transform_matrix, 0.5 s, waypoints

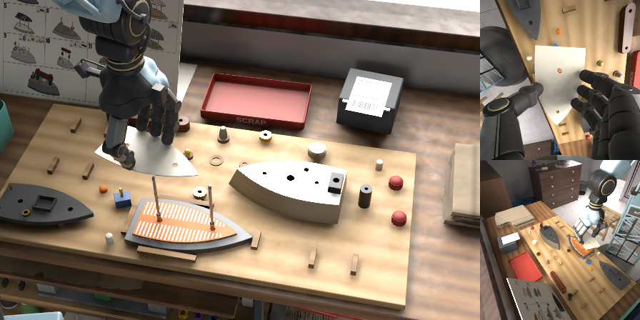R 548 -214 199, 4 -3 -100, 83 -55 5, 62, tips 0 -43 175, 30 43 178, 0 42 178, -30 34 177. Base. Camera -401 -324 1088, 71 -5 -71, -8 -100 -2
matrix: 0.549 0.835 0.043 0.548 0.836 -0.548 -0.028 -0.214 0.001 0.052 -0.999 0.199; gripper: 0.062; thumb: 0.000 -0.043 0.175; index: 0.030 0.043 0.178; middle: 0.000 0.042 0.178; ring: -0.030 0.034 0.177
base: 0.000 0.000 0.000

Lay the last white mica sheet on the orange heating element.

matrix: 0.283 0.959 0.012 0.504 0.959 -0.283 -0.006 -0.264 -0.002 0.013 -1.000 0.177; gripper: 0.047; thumb: 0.000 -0.032 0.174; index: 0.030 0.035 0.177; middle: 0.000 0.035 0.177; ring: -0.030 0.033 0.177
